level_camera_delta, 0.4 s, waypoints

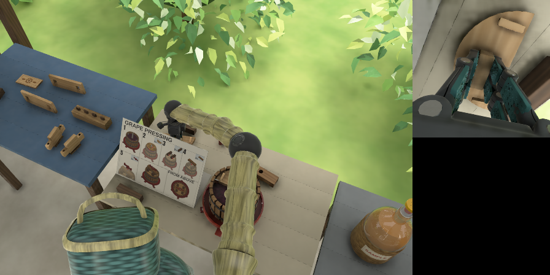R -147 1428 1027, -1 100 0, 16 0 99, 20. Base. Camera 2207, 0 81 59, 100 0 0

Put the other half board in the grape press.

R503442496501501500481 B500500500
